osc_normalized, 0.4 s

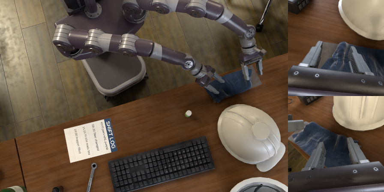R 617 346 64, 74 46 -50, 52 -85 -1, 54. L 654 528 63, 81 -13 -57, -16 -99 0, 63. Camera 724 -134 1418, -18 10 -98, 50 87 -1

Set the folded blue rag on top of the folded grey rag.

[0.000, 0.000, 0.000, 0.000, 0.000, 0.000, -0.14, 0.037, -0.039, -0.006, -0.001, 0.001, -0.028, -0.23]
